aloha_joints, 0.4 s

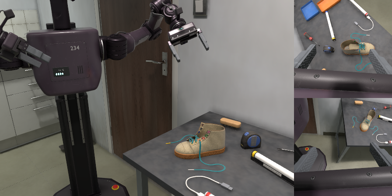R joints 94 76 -52 132 -60 53 -114, 318 -93 388, -8 79 -60, 91 31 28, 110. L joints 78 127 -39 132 -68 18 -90, 367 458 374, 74 6 -67, -23 -91 -33, 110. Torso joints 678. Base. Camera 1201 -46 547, -88 32 -35, 36 93 -3
[1.366, 2.223, -0.676, 2.303, -1.189, 0.319, -1.563, 1.00, 1.633, 1.323, -0.900, 2.300, -1.040, 0.929, -1.986, 1.00, 0.678, 0.000, 0.000, 0.000]

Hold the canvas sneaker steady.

[1.366, 2.223, -0.676, 2.305, -1.189, 0.318, -1.562, 1.00, 1.633, 1.325, -0.899, 2.300, -1.040, 0.932, -1.985, 1.00, 0.678, 0.012, -0.021, 0.140]
